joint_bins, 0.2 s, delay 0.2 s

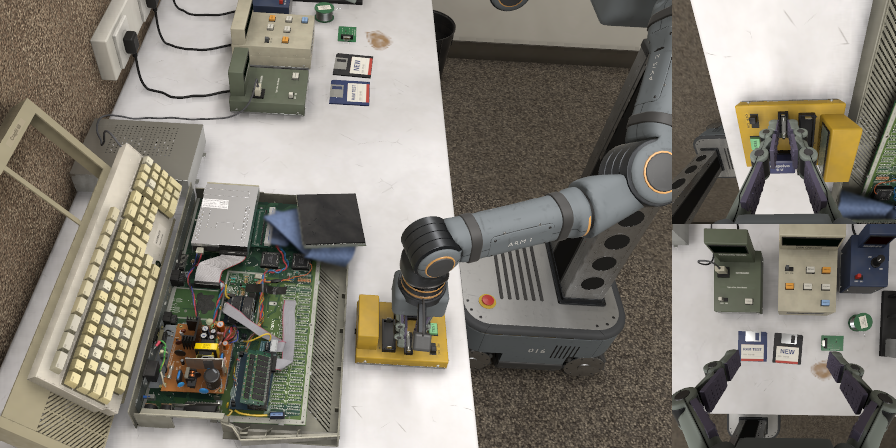R joints 24 0 106 1 -110 0, 568 -217 215, 35 0 -94, 0 -100 0, 106. L joints 12 50 66 48 -86 72, 441 565 50, 0 0 -100, 100 0 0, 13. Torso joints 721. Camera 566 1093 926, 0 -65 -76, -100 -5 4

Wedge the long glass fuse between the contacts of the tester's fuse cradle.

128 128 128 128 128 128 255 127 130 131 130 127 129 31 128
